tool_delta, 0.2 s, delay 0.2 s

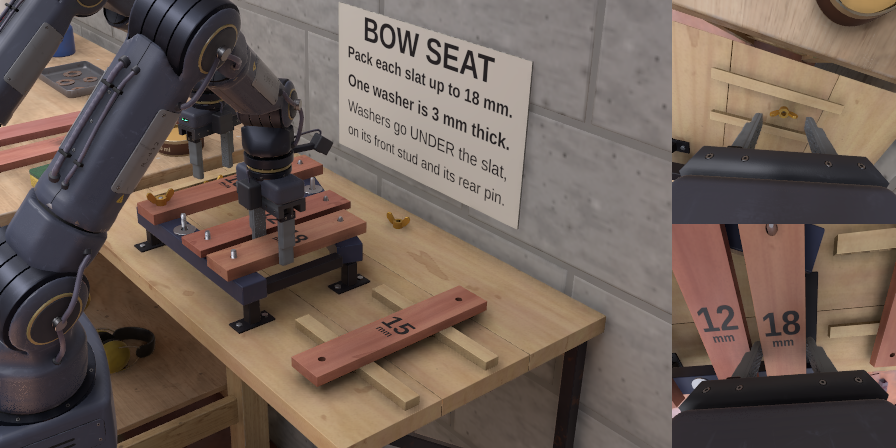R -97 650 1218, 0 100 0, 60 0 -80, 61. L -233 688 1608, 0 100 0, 67 0 75, 61. Base. Camera 735, 0 45 89, 100 1 0

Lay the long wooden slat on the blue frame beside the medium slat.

R500501494500501500511 L500500500 B500500500
